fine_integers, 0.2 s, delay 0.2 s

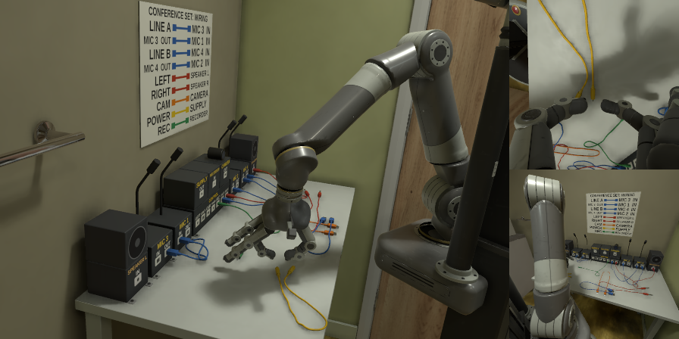R 245 419 58, 15 -9 -98, 59 80 2, 20, tips 0 -23 158, 30 125 157, 0 21 160, -30 125 157. Camera -430 1059 574, 74 -60 -30, -61 -79 7
24452,41886,5793,9314,28213,-556,2032,0,-2276,15790,3034,12467,15673,0,2086,16013,-3034,12450,15706

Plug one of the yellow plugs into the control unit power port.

24378,41960,1986,9343,28207,-556,2046,0,-2333,15778,3034,12475,15665,0,2075,16021,-3034,12457,15699
